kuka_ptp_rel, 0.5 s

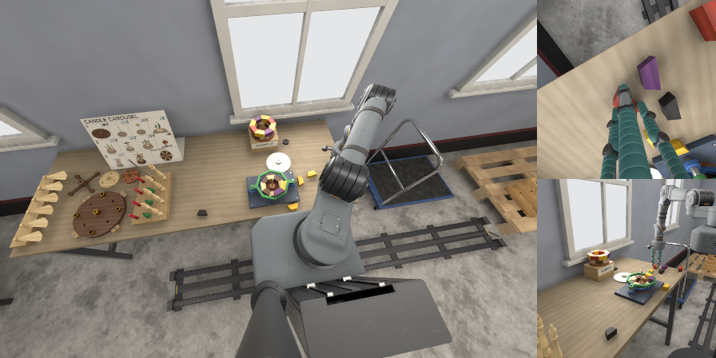R joints 30 7 74 96 -3 12 34, 480 -297 30, 0 0 -100, -96 -26 0, 40. Torso joints 906. Base. Camera 3 159 940, 46 -7 -89, -16 -99 0

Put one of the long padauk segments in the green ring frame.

PTP_REL {A1 -0.31, A2 -0.34, A3 -6.16, A4 5.83, A5 -0.06, A6 0.27, A7 -2.75}
GRIP(31.2)
